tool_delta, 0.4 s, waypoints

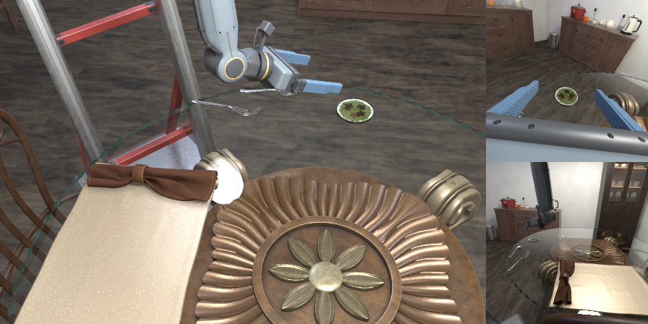R 161 682 938, 81 43 40, 45 -2 -89, 128. Camera 1603, -3 73 69, 100 4 0

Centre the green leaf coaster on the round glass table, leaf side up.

R470507586475452522500
